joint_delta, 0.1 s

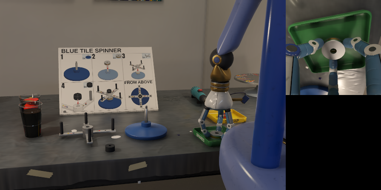R joints -5 33 20 130 -32 22 -103, 380 134 21, 0 -1 -100, -91 41 -1, 42, tips 0 -29 147, 25 14 147, -26 15 147. Torso joints 499. Base. Camera -597 384 395, 97 0 -24, 0 -100 1

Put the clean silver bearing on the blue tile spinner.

R500500500500500500500482t500515494i480489490m519490491 B500500500
